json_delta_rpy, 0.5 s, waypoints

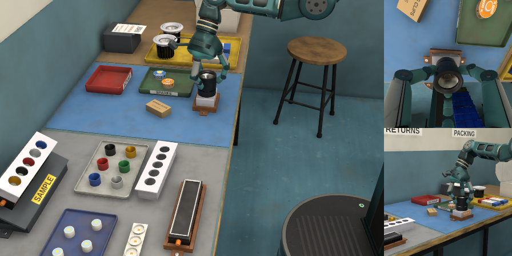R 556 -75 88, -7 -10 -99, -55 -83 12, 49, tips 0 -33 151, 28 16 151, -29 17 152. Base. Camera 574 1070 736, 2 -81 -59, -100 -2 0

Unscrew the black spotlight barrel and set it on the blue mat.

{"arm": {"position": {"x": 0.6, "y": -0.4, "z": 0.0}, "rotation": {"roll": 0.0, "pitch": -0.3, "yaw": 59.4}, "grip": 0.23, "thumb": {"thumb_x": 0.0, "thumb_y": 26.6, "thumb_z": -11.5}, "index": {"index_x": -32.7, "index_y": -19.2, "index_z": -19.5}, "middle": {"middle_x": 33.6, "middle_y": -19.2, "middle_z": -19.5}}, "base": {"forward": -0.7, "left": 0.0, "turn_left": 0.0}}
